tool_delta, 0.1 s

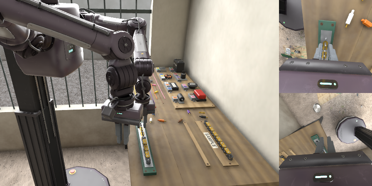R -41 404 505, 0 100 0, -97 0 23, 10. L 23 559 807, 0 100 0, 99 0 11, 17. Base. Camera 596, 1 44 90, 100 -2 0

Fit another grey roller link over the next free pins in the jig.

R500500500 L500499498 B500500500
